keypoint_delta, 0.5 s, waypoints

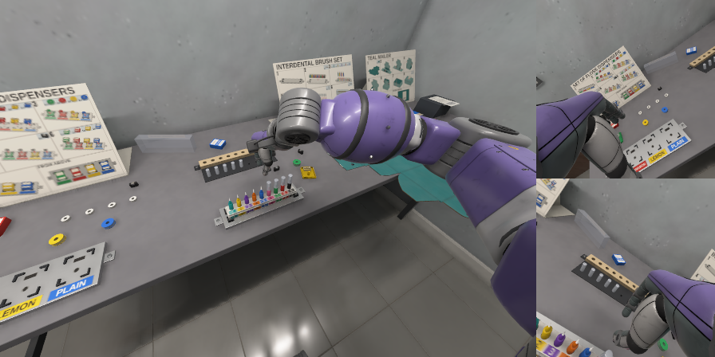R -16 321 374, -4 100 5, -42 -7 91, 13, tips 16 27 124, 15 66 125, 7 44 66, -10 41 60. L -439 119 6, 0 100 0, 43 0 -90, 96, tips 15 12 123, 21 -106 124, 4 -106 125, -13 -107 122. Base. Head -25 45. Camera 441, 0 70 71, 100 0 0

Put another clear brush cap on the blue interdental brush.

R431511609510498487505501495t499499501i500501500m499500506r500499506 L500500500 B500500500 E500500
